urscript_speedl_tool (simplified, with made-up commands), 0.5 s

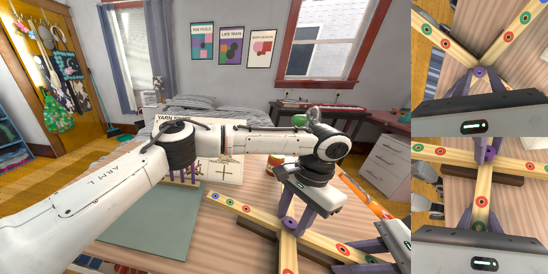R 351 456 185, -51 82 27, 47 0 88, 35. L 239 387 244, 0 100 0, -34 0 94, 45. Base. Camera 477, 0 43 90, 100 0 0

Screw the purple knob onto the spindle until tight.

right: speedl(in_tool([0.000, 0.000, 0.000, 0.00, 0.00, 0.00]), a=5)
right: rq_move(209)
left: speedl(in_tool([0.000, 0.001, 0.000, 0.01, 0.01, -2.01]), a=5)
left: rq_move(165)
set_base([0.000, 0.000, 0.000])
